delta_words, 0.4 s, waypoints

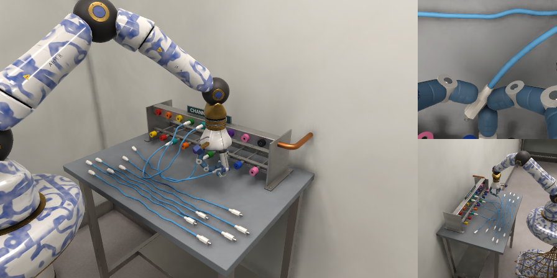R 19 445 749, 1 100 1, -46 -1 89, 9, tips 0 -18 133, 6 5 132, -10 7 130. Base. Camera 511, 0 41 91, 100 0 0

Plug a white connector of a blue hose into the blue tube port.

R right 21 down 14 away 16 tipaway 1 ccw 18 tipright 1 close 9t500506497i497494497m501499499 B500500500
